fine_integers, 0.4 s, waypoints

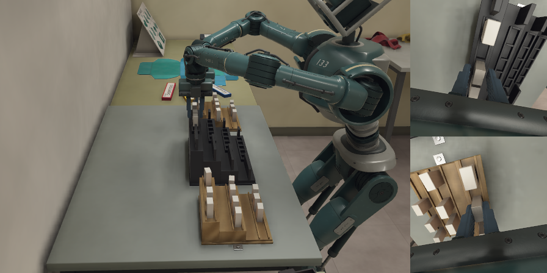R 494 -264 105, 0 0 -100, 100 1 0, 15. L 520 5 159, 0 -1 -100, -100 -1 0, 30. Base. Camera 559 1371 758, -5 -89 -45, -100 5 2
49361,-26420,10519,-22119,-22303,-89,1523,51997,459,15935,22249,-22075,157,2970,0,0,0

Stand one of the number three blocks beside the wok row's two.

49350,-26371,11634,-22118,-22307,-85,2,51989,454,17208,22245,-22062,168,2970,-15,-7,1
